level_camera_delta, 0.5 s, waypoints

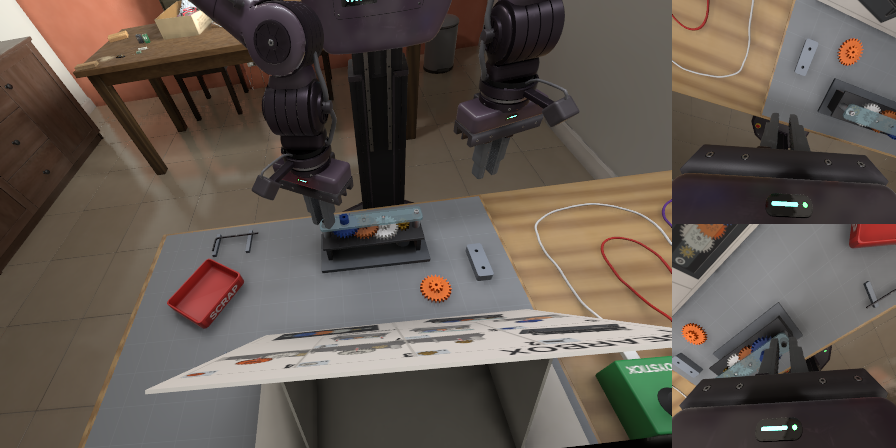R -79 409 379, 0 100 0, -87 0 49, 14. L 196 373 424, 0 100 0, -96 0 -29, 14. Base. Camera 523, -10 74 66, 99 14 0

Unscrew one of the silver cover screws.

R500500500499594500500 L500500500 B500500500
